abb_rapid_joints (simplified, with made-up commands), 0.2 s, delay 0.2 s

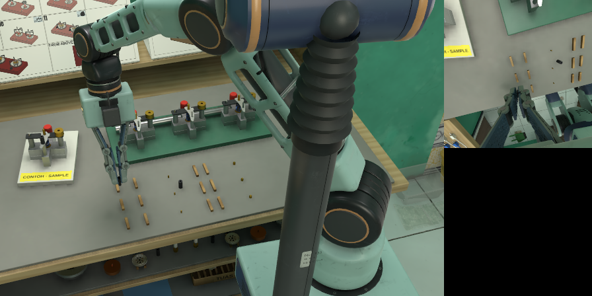R joints -55 35 -19 93 20 67 24, 360 342 100, -24 -2 -97, 7 -100 0, 5. Torso joints 299. Camera -565 379 979, 72 -20 -66, -24 -97 2
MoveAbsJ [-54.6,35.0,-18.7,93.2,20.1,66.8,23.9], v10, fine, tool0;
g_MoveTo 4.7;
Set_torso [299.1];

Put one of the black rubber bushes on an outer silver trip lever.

MoveAbsJ [-45.9,40.4,-20.3,79.0,19.4,76.6,18.0], v300, fine, tool0;
g_MoveTo 2.6;
